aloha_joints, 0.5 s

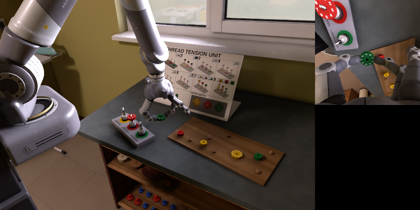R joints 28 36 23 124 -42 29 32, 489 -56 858, 0 -1 -100, 96 -28 1, 34, tips 0 -30 157, 30 111 168, 0 27 159, -30 111 168. Torso joints 800. Camera -31 -678 1406, 54 66 -51, 74 -67 -9
[0.492, 0.637, 0.409, 2.170, -0.731, 0.509, 0.555, 0.22, 0.000, -0.030, 0.157, 0.030, 0.111, 0.168, 0.000, 0.027, 0.159, -0.030, 0.111, 0.168, 0.800]

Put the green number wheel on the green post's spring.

[0.401, 0.543, 0.420, 2.377, -0.802, 0.386, 0.675, 0.20, 0.000, -0.029, 0.157, 0.030, 0.111, 0.168, 0.000, 0.024, 0.160, -0.030, 0.111, 0.168, 0.801]
